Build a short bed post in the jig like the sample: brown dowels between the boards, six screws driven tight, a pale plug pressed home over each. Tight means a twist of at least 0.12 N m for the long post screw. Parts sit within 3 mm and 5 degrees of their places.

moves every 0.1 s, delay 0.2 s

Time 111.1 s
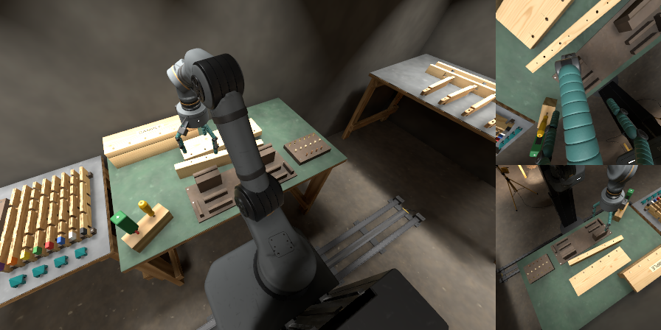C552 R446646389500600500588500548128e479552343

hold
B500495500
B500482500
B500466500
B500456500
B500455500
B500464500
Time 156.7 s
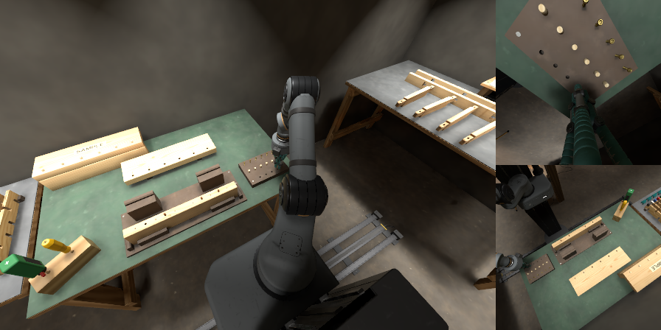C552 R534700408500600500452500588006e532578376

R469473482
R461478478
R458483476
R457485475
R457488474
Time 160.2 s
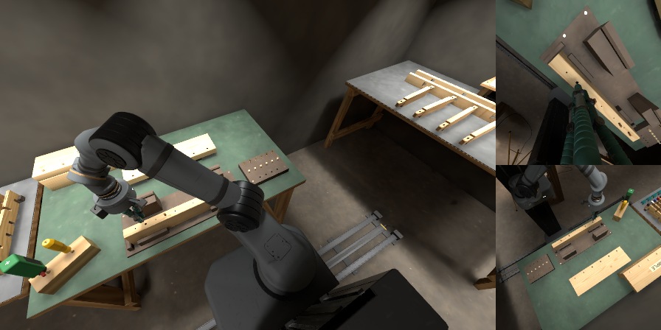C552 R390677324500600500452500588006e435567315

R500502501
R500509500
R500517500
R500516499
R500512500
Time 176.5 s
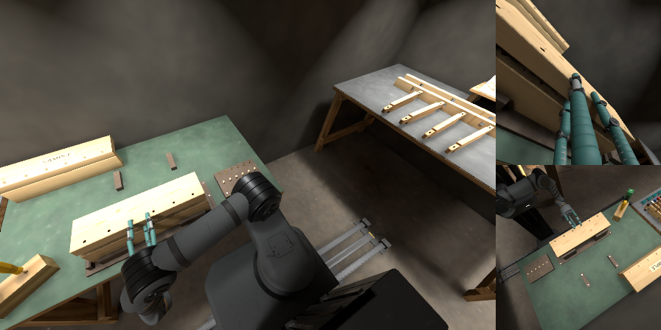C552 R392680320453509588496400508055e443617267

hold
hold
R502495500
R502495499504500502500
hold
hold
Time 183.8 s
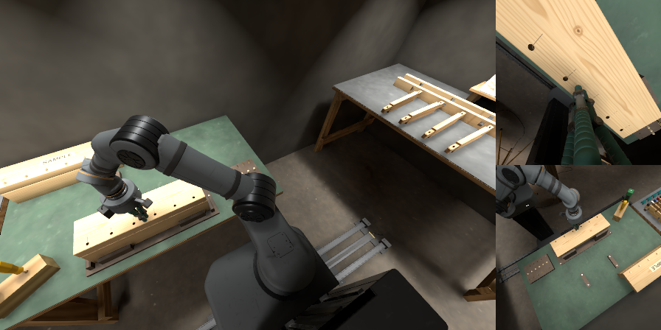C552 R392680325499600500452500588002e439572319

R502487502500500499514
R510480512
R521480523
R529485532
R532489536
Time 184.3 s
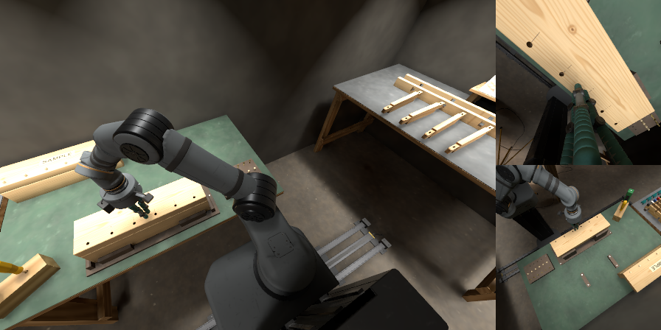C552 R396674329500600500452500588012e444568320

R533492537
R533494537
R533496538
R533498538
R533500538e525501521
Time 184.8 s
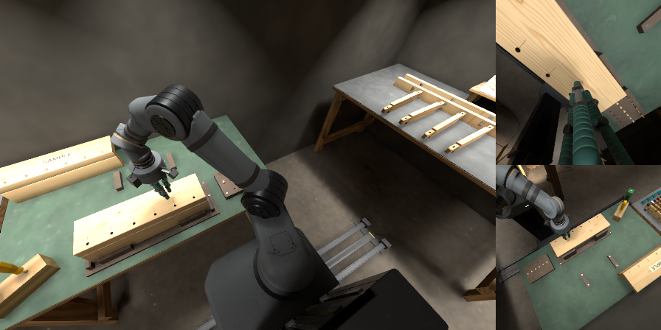C552 R414669348500600500452500588020e457562330

R534502537
R534504536
R533505537500500500500
R532508537
R532511537
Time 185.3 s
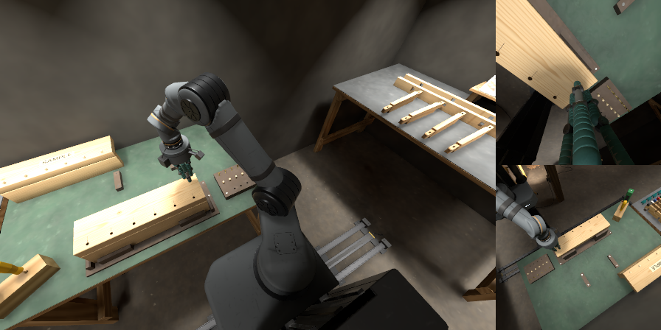C552 R432670369500600500452500588020e470561342

R532515536
R530519534
R528525531
R525531528
R519538522
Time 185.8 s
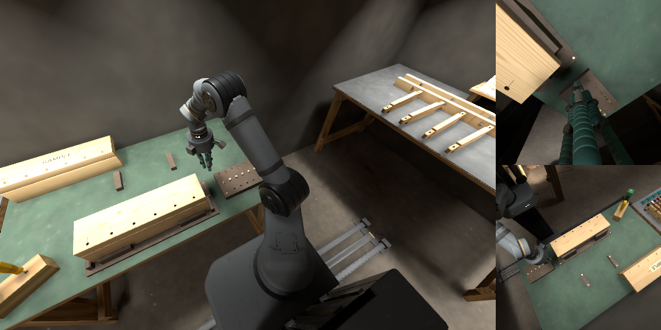C552 R449678389500600500452500588020e480566354

R513541515
R506535507
R501524503
R500512500
hold
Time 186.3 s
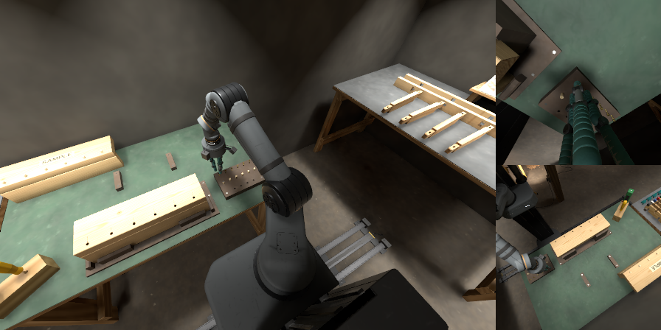C552 R457697397500600500452500588020e481579365

R500500499
R500500500
hold
R499502499
R497504498
R497507498
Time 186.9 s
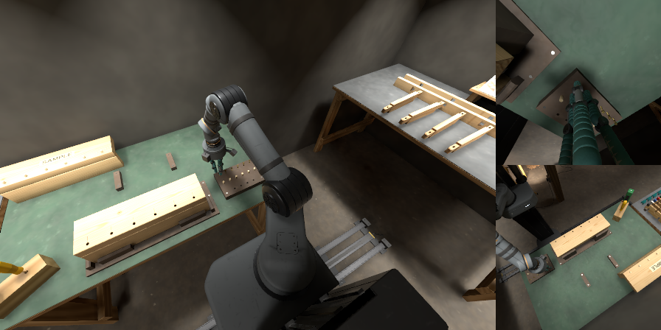C552 R457699398500600500452500588020e480581366

R499509499
R500507500
R500504500
hold
R500500500
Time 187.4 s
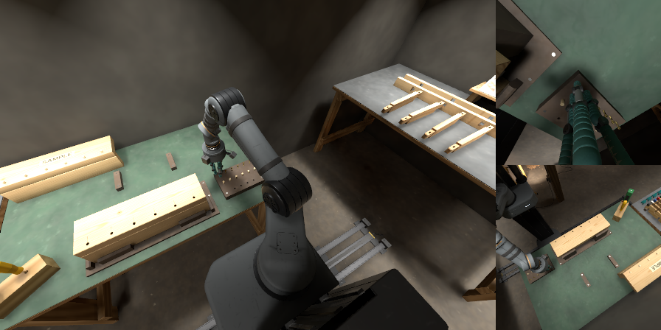C552 R456702397500600500452500588020e479584367

R500500500500500500480
hold
hold
hold
hold
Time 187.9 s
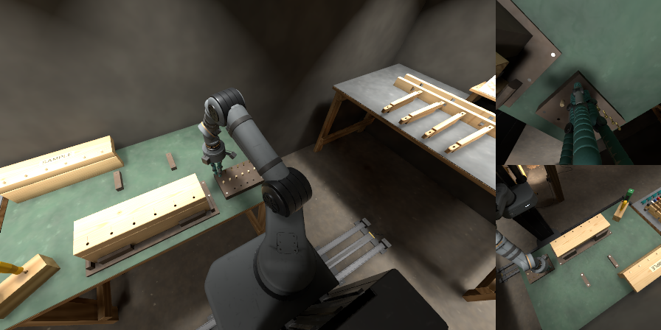C552 R456703397500600500452500588010e479584367

hold
hold
hold
hold
hold
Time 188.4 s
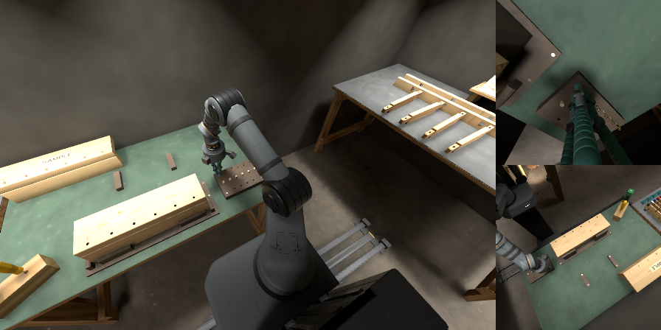C552 R456703397500600500452500588007e479584367

R500492500
R500484500
R500478500
R500473499
R498467496
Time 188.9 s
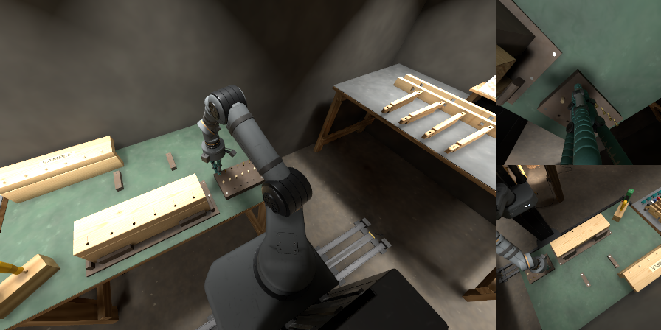C552 R456698397500600500452500588007e480581366

R496463490
R492462481
R488463473
R485467467
R484471463
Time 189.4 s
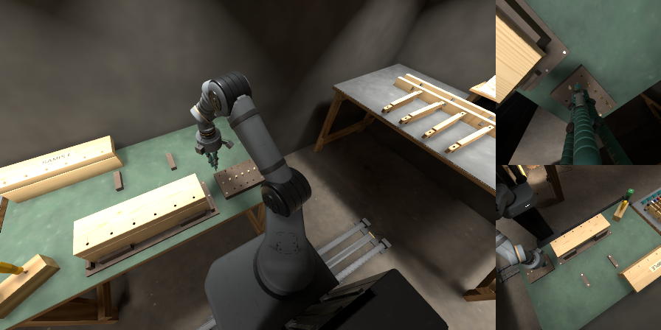C552 R453679391499600501452499588007e483568358

R483476460
R483480458
R482483457
R481487456
R480492456
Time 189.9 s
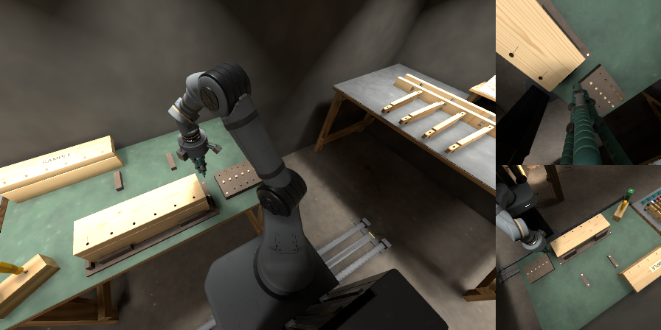C552 R445665370500600501452499588007e482556342

R482498458
R488507471
R494513485
R498511496
hold
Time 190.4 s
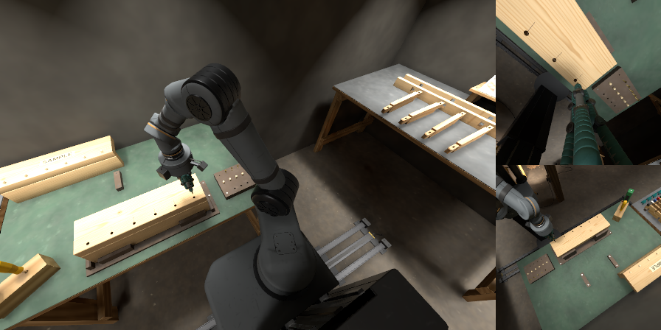C552 R436664350500600501452500588007e477552331

R500500500
hold
R500500500
R501502500
R502504500
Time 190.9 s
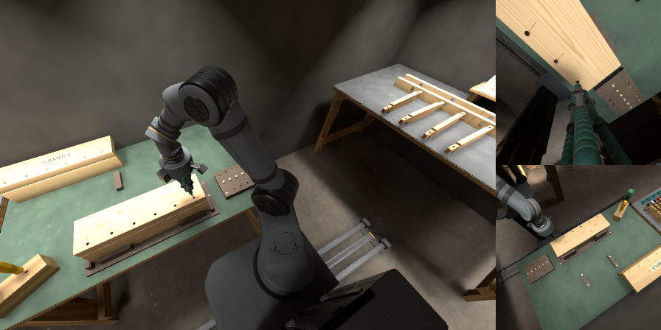C552 R436666349500600500452500588007e476553331

R503505499
R502505500
R501505500e502503501
R501506500
R500506500
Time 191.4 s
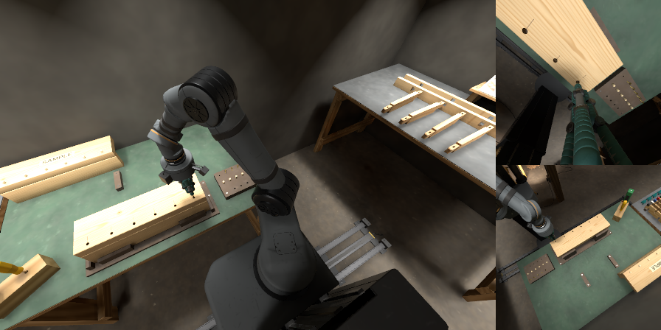C552 R437668349500600500452500588007e475553331

R500505500
R500505500
R500506500
R500506500
R500505500
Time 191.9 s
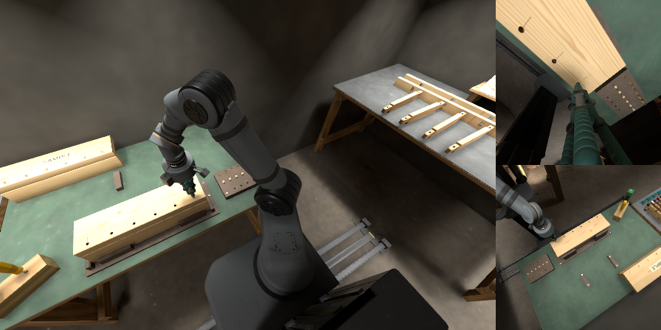C552 R437671349500600500452500588007e475555332

R500505500
R500506500
R500506500
R500506500
R499505500
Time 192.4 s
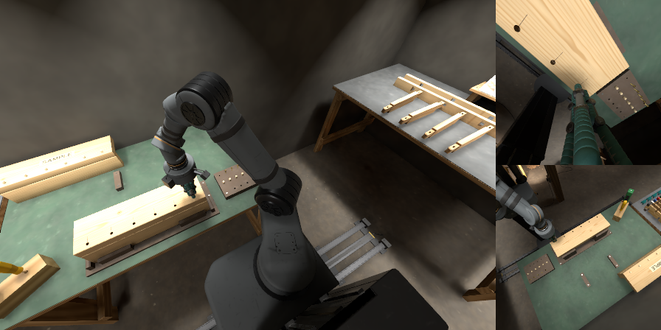C552 R437674349500600500452500588007e473557333

R499505500
R500504500
hold
hold
R500501500
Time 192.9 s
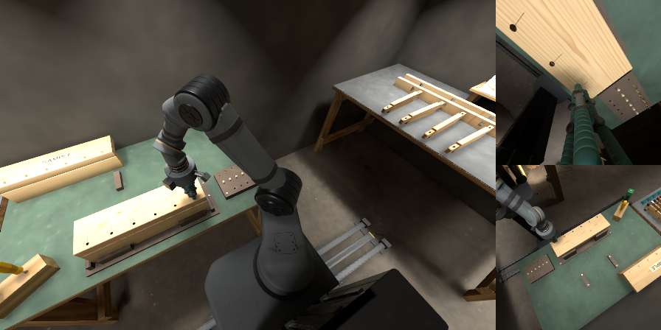C552 R437677349500600500452500588007e472558334

R500502500
R499502500
R500502500
R500503500
R500503500
hold
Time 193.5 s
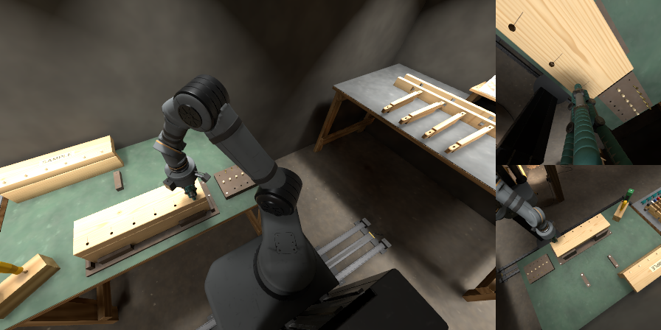C552 R437678349500600500452500588007e471559334

hold
hold
R500500500
hold
R500501500
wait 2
R500500500
R500499500500500500512
hold
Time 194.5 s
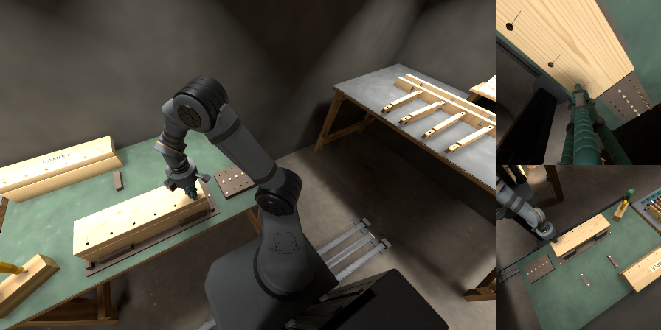C552 R437679349500600500452500588007e470559334

hold
hold
hold
hold
hold
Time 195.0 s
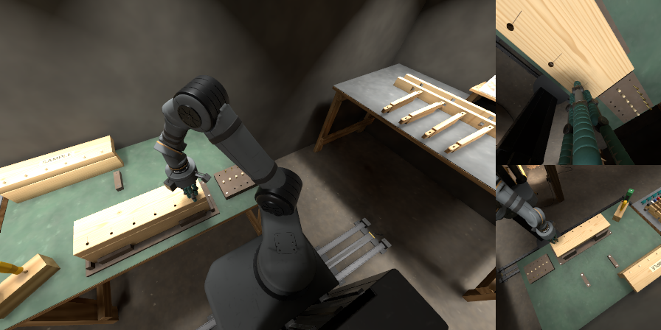C552 R437678349500600500452500588019e471559334

hold
R500493500
R501485502
R506484512
R513489525
R520495538
R524501545
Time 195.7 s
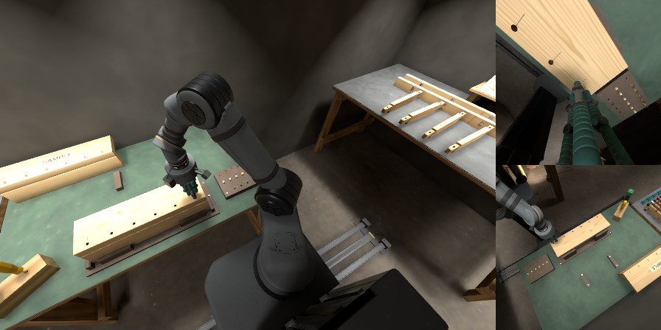C552 R438674351500600500452500588019e474557334

R525506547
R524509546
R524512546
R524516545
R523521544
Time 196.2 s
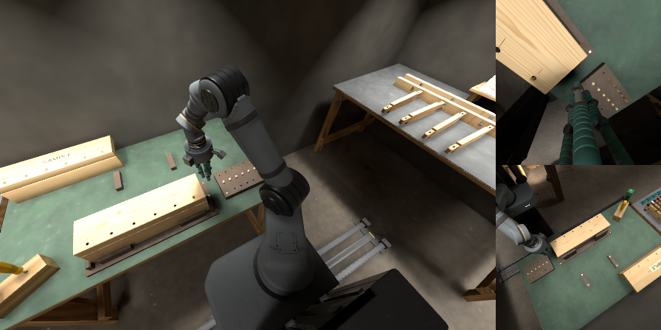C552 R450674374500600499452500588019e482560347

R521525541
R518533535
R514538527
R508535516
R503526506
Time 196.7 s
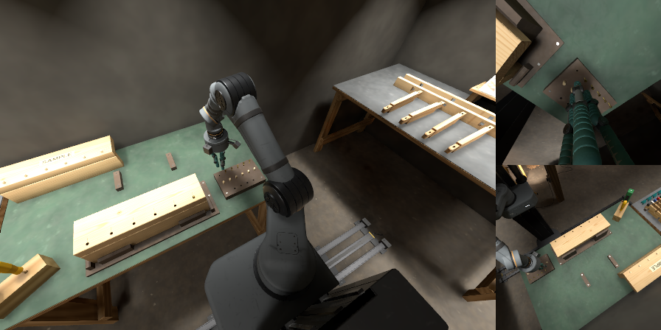C552 R462687397500600499452501588019e486572363

R500514501
hold
hold
hold
R499502499
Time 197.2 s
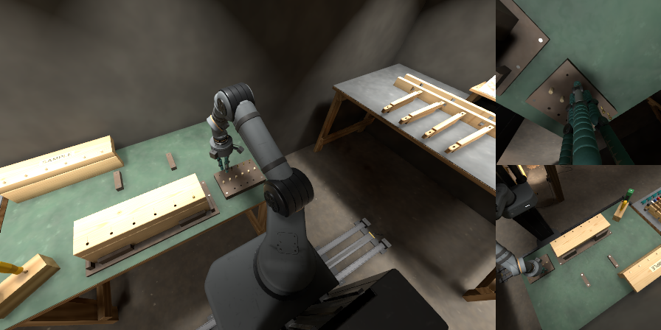C552 R465699402500600500452500588019e485581369

R498504499
R498506499
R499507500
R500505500
R500503500
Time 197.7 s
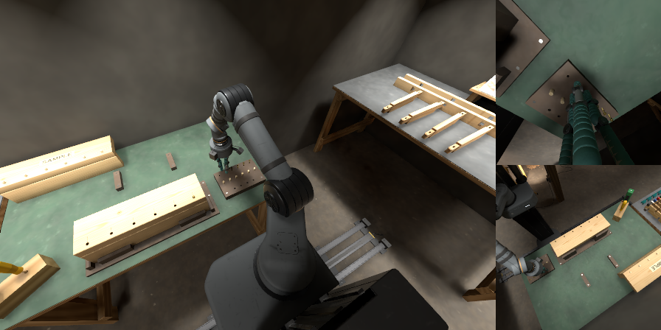C552 R464700401500600500452500588019e485582369

hold
hold
R500500500500500500480
hold
hold
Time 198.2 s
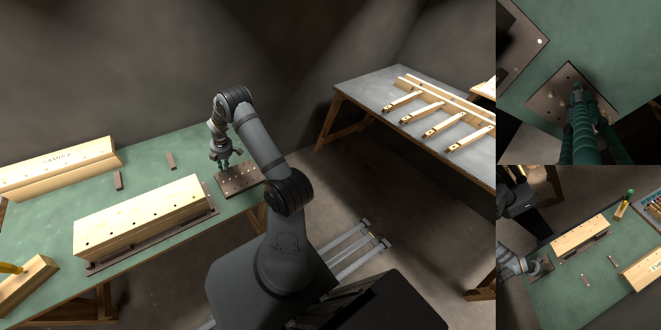C552 R464702401500600500452500588019e484583370

hold
hold
hold
hold
hold
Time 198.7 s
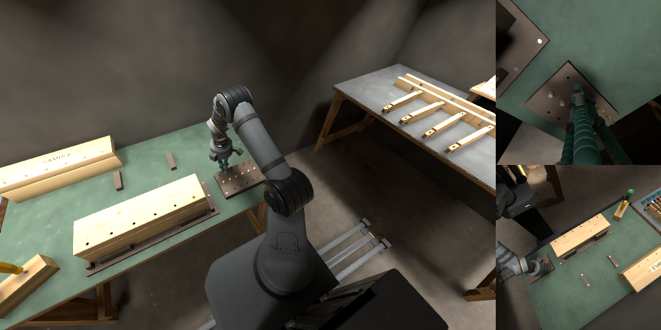C552 R464702401500600500452500588008e484583370

hold
hold
R500493500
R500485500
R500478500
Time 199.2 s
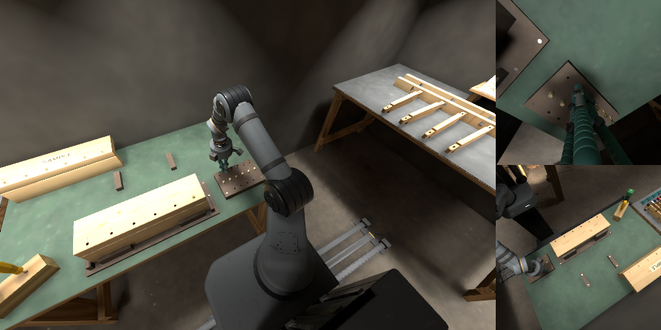C552 R464702401500600500452500588007e484583370

R500473500
R497466497
R493461491
R487461483
R482463475
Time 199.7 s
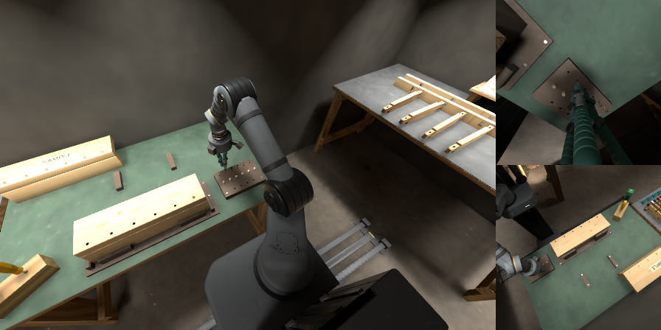C552 R464689401500600501452499588007e487574365

R477468469
R474472466
R472477464
R471482462e491490476
R471485461
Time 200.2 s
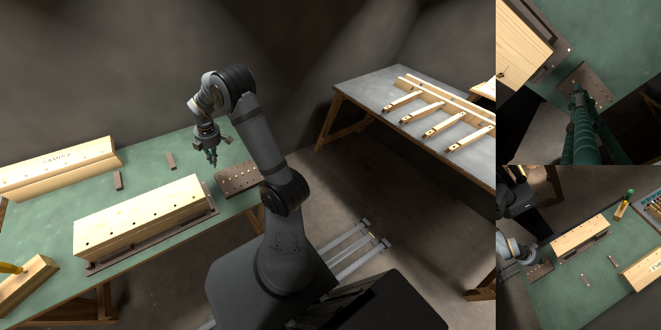C552 R453670387500600501452499588007e485560351

R471487461
R469490460
R469492459
R469494459
R470498460
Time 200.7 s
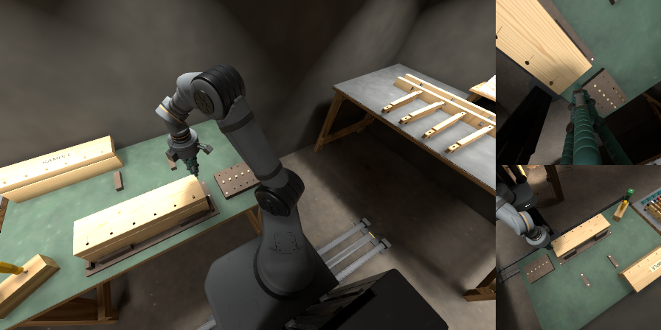C552 R437662365500600501452499588007e478555338

R470502460
R472506463
R480511474
R489514486
R496510495
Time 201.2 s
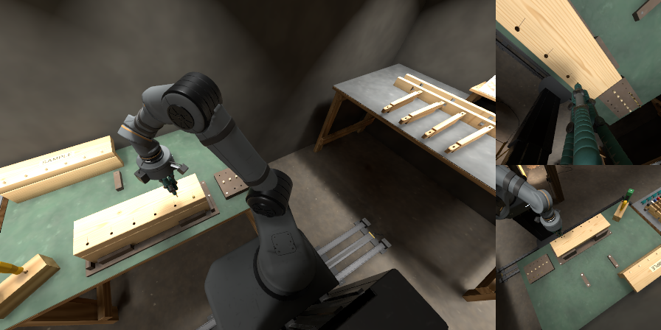C552 R421661343500600500452500588007e467555328

hold
hold
hold
hold
R501502500
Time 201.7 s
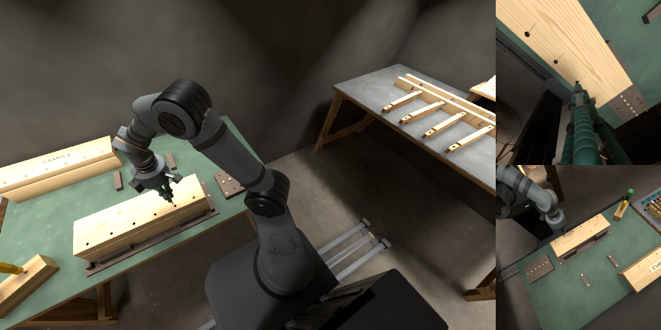C552 R418665339500600500452500588007e463557326

R502505500
R503506499
R502505499
R501505500
R501505500
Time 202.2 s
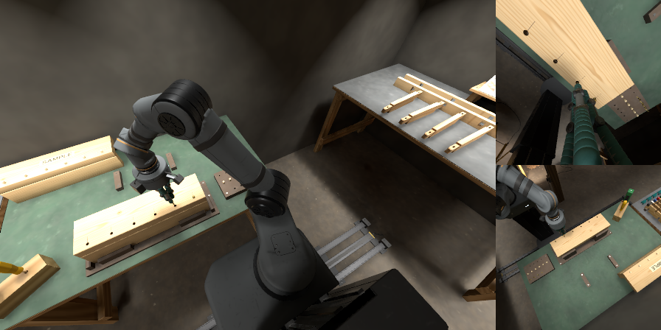C552 R419667339500600500452500588007e463557326

R501506500
R500506500
R500506500
R500505500
R500505500
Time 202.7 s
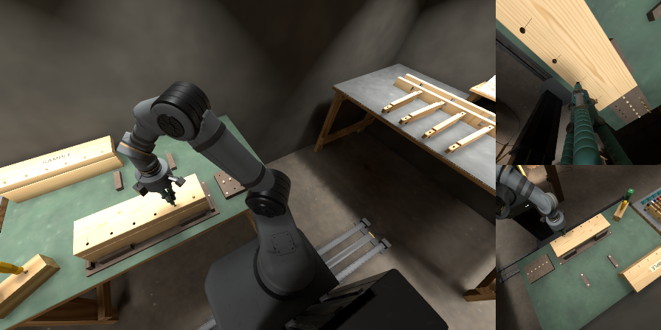C552 R419670339500600500452500588007e462558327

R500506500
R500506500
R500505500
R500505500
R500506500
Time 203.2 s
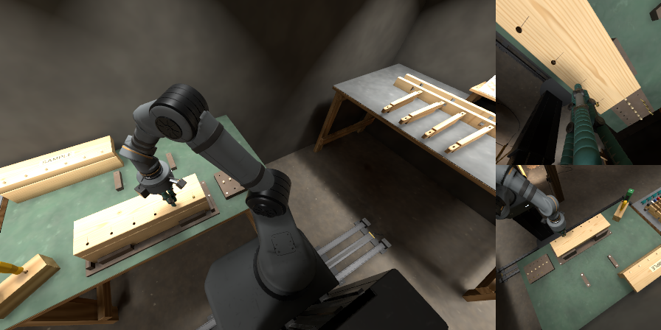C552 R419673339500600500452500588007e461560327

R500506500
R500505500
R500505500
hold
hold
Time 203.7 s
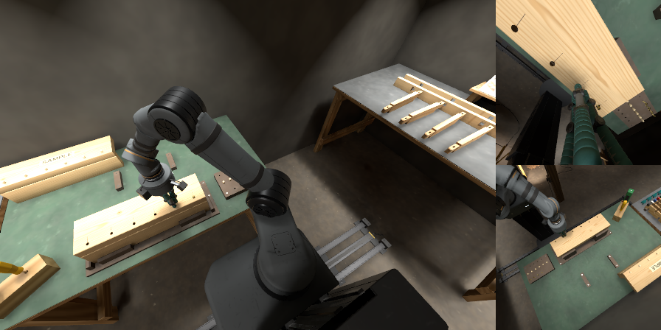C552 R419676339500600500452500588007e460561328

hold
R500501500
R500502500
R500502500
R500502500
R500503500
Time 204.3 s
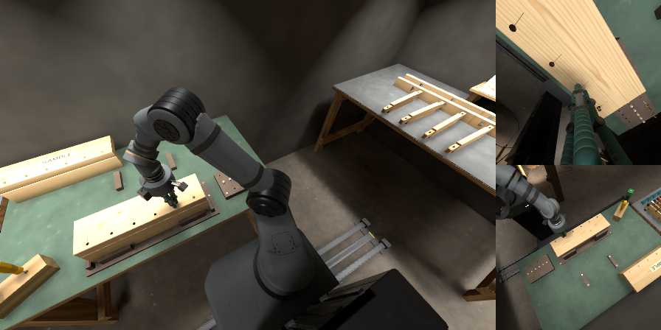C552 R419677339500600500452500588007e459562328

R500503500
hold
hold
R500500500
R500500500500500500512
hold
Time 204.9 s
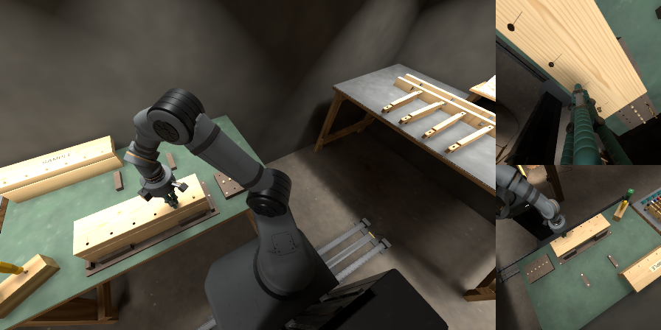C552 R419678339500600500452500588007e458563328

hold
R499499500
hold
hold
hold
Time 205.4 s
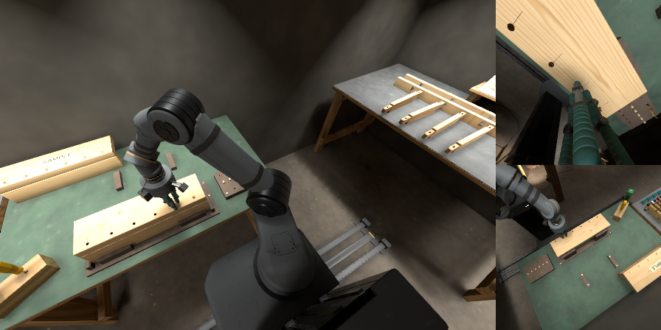C552 R419678339500600500452500588019e459562328

R500493500
R502485502
R509483511
R518485522
R527491533
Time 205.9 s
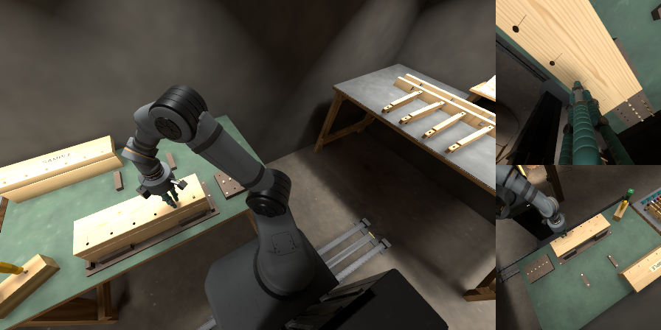C552 R420674340500600500452500588019e461561328

R533497540
R534501542
R534503542
R534506542
R533508542
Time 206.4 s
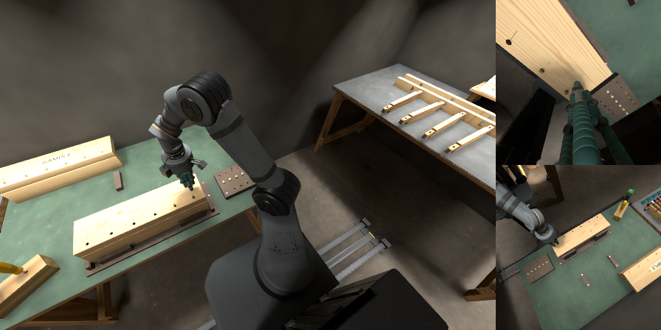C552 R435671360500600500452500588019e472558337

R533509542
R533511541
R533514541
R533516540
R532519539
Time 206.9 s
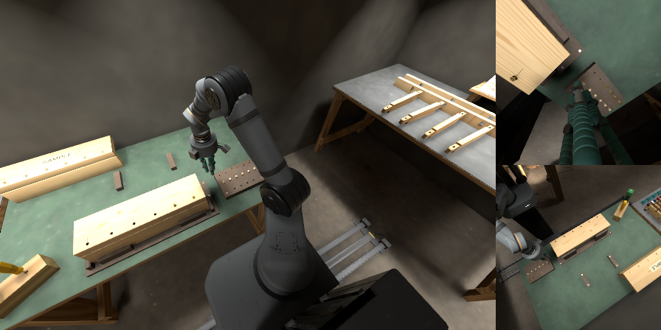C552 R454676383500600500452500588019e483561350

R530524537
R527531533
R522535528
R513532518
R505526507
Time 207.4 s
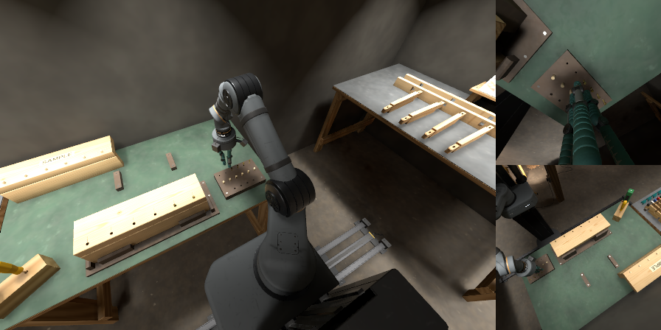C552 R470690403500600499452501588019e490573366

R500514501
hold
hold
hold
R499502500
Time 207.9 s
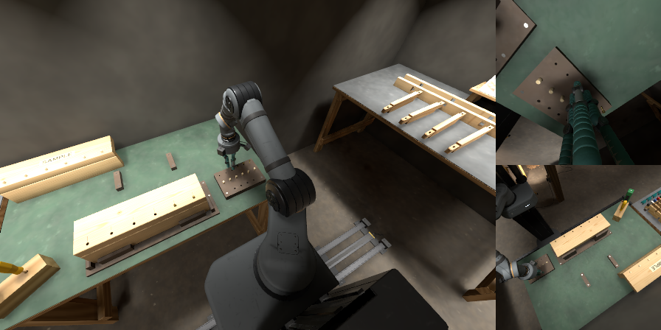C552 R473699406500600500452500588019e491581371

R498505499
R499507499
R499508500
R500506500
R500503500
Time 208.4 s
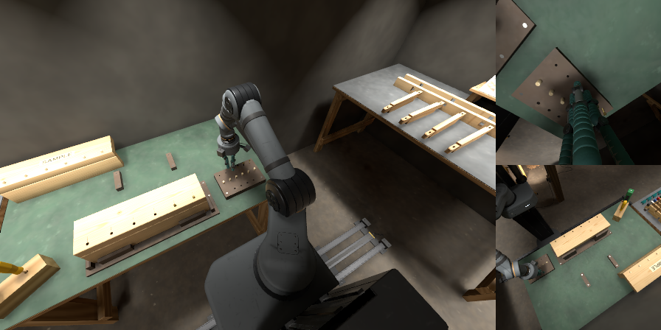C552 R472701406500600500452500588019e490582372

R500501500
hold
R500500500500499500480
hold
hold
hold
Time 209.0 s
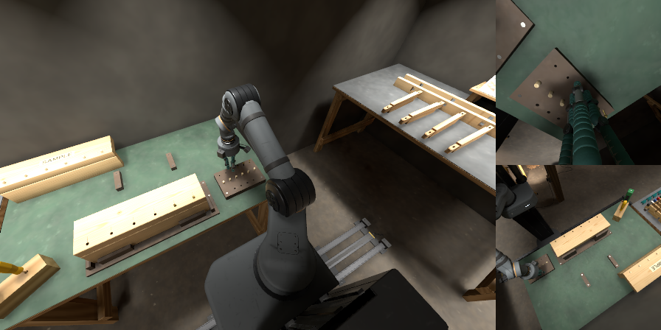C552 R472702406500600500452500588019e490583372

hold
hold
hold
hold
hold
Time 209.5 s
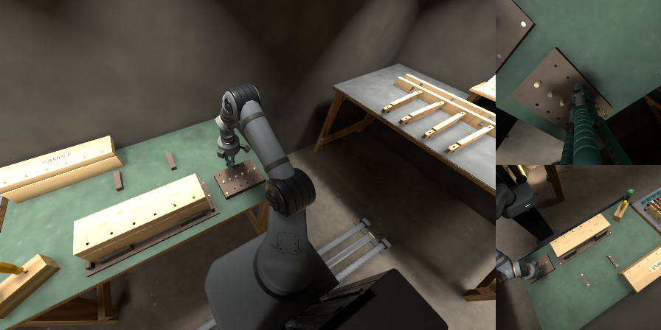C552 R472702406500600500452500588008e490583372

hold
R500493500
R500485500
R500478500
R499473499
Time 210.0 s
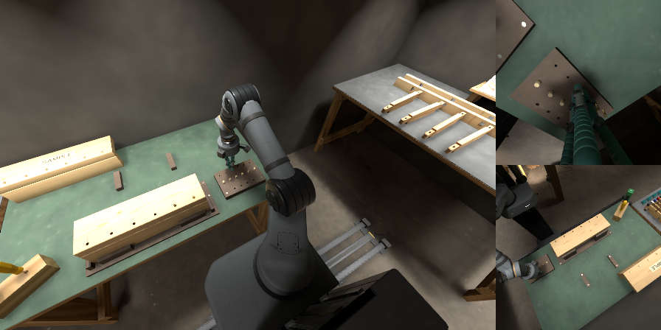C552 R472701406500600501452500588007e490582372

R496466495
R491462490
R483462482e498477478
R476465475
R471470469
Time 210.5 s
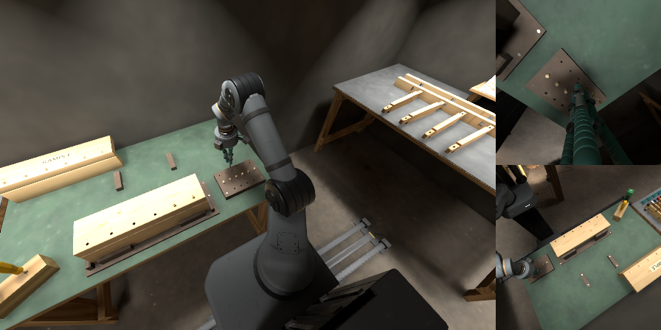C552 R470685403500600501452499588007e492571365

R467475467
R466479465
R466482464
R465484463
R465487463
